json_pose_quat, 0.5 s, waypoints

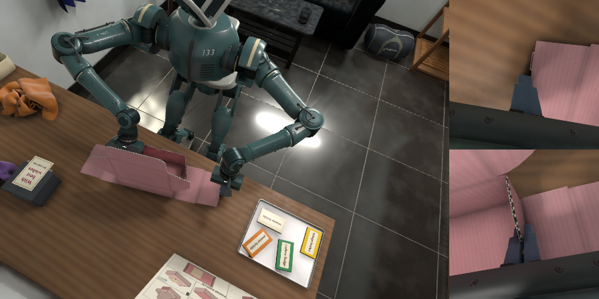R 537 -100 26, 53 6 -84, 9 -100 -1, 3. L 489 279 18, 20 0 -98, 1 -100 1, 0. Base. Camera 850 302 974, -49 -7 -87, -33 94 11
{"right": {"position": [0.537, -0.100, 0.026], "rotation": [0.018, -0.959, -0.041, -0.279], "gripper": 0.003}, "left": {"position": [0.489, 0.279, 0.018], "rotation": [0.002, 0.995, 0.007, 0.101], "gripper": 0.000}, "base": [0.000, 0.000, 0.000]}

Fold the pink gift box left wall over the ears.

{"right": {"position": [0.538, -0.100, 0.011], "rotation": [0.011, -0.957, -0.032, -0.287], "gripper": 0.000}, "left": {"position": [0.485, 0.259, 0.045], "rotation": [0.223, 0.946, 0.094, 0.213]}}
